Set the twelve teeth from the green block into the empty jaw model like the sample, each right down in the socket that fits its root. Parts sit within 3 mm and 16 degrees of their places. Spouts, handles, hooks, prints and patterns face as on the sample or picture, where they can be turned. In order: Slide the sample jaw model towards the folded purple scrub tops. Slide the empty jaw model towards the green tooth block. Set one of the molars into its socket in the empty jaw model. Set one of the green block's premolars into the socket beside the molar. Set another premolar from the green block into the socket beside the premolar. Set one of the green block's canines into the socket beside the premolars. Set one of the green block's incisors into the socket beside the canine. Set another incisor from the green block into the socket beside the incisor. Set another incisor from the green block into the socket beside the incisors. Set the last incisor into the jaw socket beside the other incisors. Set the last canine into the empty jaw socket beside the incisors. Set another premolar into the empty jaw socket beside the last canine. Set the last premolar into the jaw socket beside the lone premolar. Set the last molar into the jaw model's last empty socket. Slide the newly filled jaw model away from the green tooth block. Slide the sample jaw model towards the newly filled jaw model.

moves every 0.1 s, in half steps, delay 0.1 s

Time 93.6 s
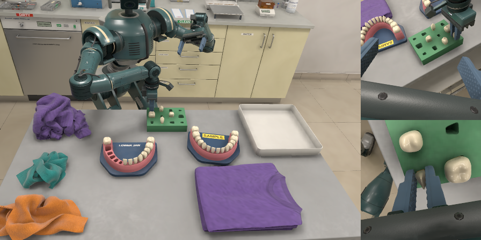C539 R481710525500600500508500400014e416656488 L523651569475544414419540543110e557681664

R500448498
R498432494
R492424474498504500500
R486422452500508500500
R480436424500510500500
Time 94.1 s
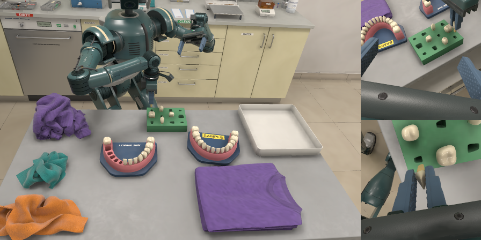C539 R480695523500600499507499400014e415650487 L523651569475544414419540543110e557681664

R474452402500514500500e440480504
R472474394500516500500
R472490390500516500500
R472498388498518500500
R472500390498518500500
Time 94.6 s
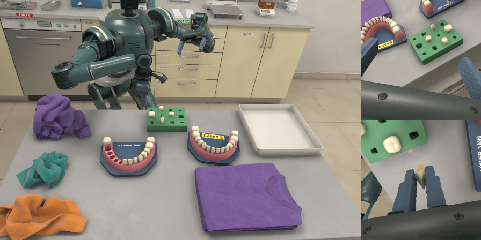C539 R473684498500600501494501400014e401647489 L523651569475544414419540543110e557681664

R472500390498516500500
R472502390500516500500
R472500390500516500500
R472500390498518500500
R472502390498518500500
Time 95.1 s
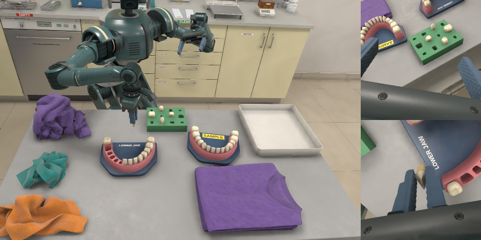C539 R465684468500600501478501402014e395648490 L523651569475544414419540543110e557681664

R474508392498516500500e520492496
R476518396498514500500
R478526408498514500500
R486528438498510500500
R494522466
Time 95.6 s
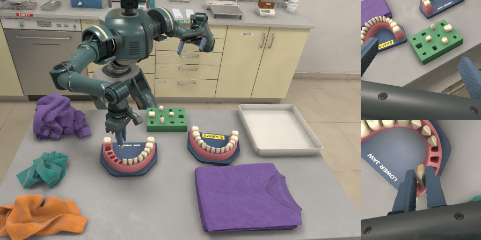C539 R457688441500600501464501407014e401647488 L523651569475544414419540543110e557681664

R500512488498502500500
hold
R502500500
hold
R502502500
R502510500500498502500
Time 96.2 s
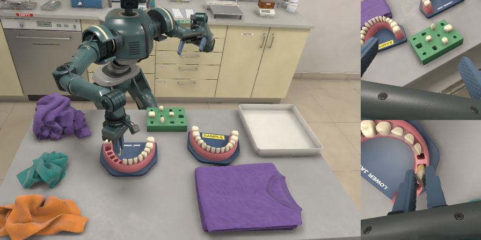C539 R456691436500600500462500408014e403648488 L523651569475544414419540543110e557681664

R502522500502498504500
R502534500502498504500
R502540500
R502540500
R502534500
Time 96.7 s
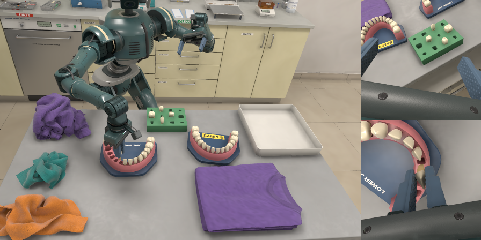C539 R456697436498600501463500407014e404650488 L523651569475544414419540543110e557681664

R500530500
R500524500
R500520500
R500516500
R500512500
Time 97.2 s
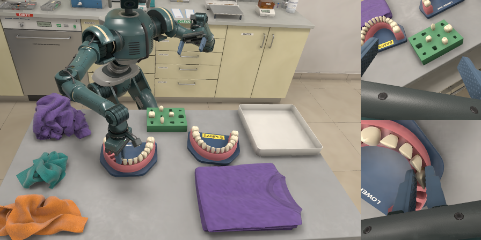C539 R456705436498600501463500407014e403652488 L523651569475544414419540543110e557681664

R500508500
R502504500
hold
hold
R502502500500500500510
R502502500500500500507
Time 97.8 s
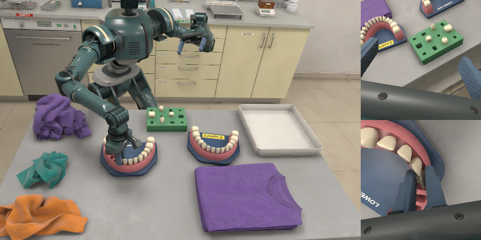C539 R456707436498600501463500407014e403653488 L523651569475544414419540543110e557681664

hold
hold
R498488500
R498470500
R500450500
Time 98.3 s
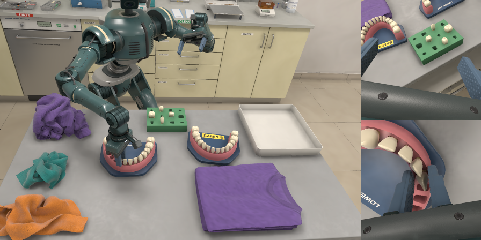C539 R456706436498600501463500407021e404653488 L523651569475544414419540543110e557681664

R500438502500498500500
R504444508500486500507
R510468520500470500500
R516488532498452502500
R522496542498436500500
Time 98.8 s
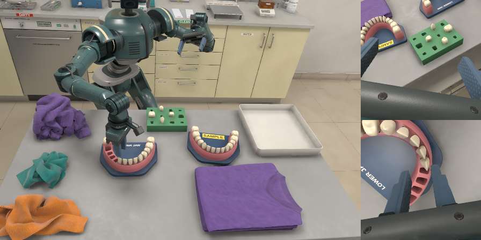C539 R458694438498600500473500404028e404649488 L523651569475544414419540543110e557681664

R526500548500426500500
R526502548500424500500
R528500548500424500500
R528500550500424498500e496494500 Le502500500
R528500550500424498500
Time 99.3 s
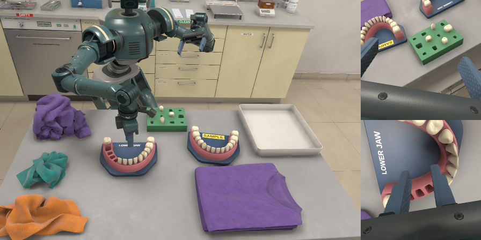C539 R464693450498600499538500407028e401650488 L523651569475544414419540543110e557681664

R526500548500424500500
R528500550500424500500
R526500550500424500500
R526500550500424500500
R526500550500426500500
